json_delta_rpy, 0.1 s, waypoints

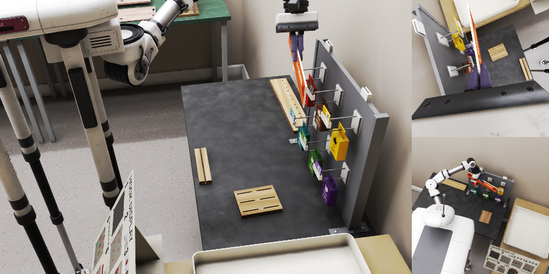R 710 -170 1192, -12 -50 -86, -96 27 -3, 3. Base. Camera 210 -1151 1769, 17 76 -62, 97 -26 -5

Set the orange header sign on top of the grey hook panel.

{"arm": {"position": {"x": 24.1, "y": -10.7, "z": 21.9}, "rotation": {"roll": -0.7, "pitch": -0.1, "yaw": -0.8}, "grip": 0.00}, "base": {"forward": 0.3, "left": -0.5, "turn_left": 0.0}}
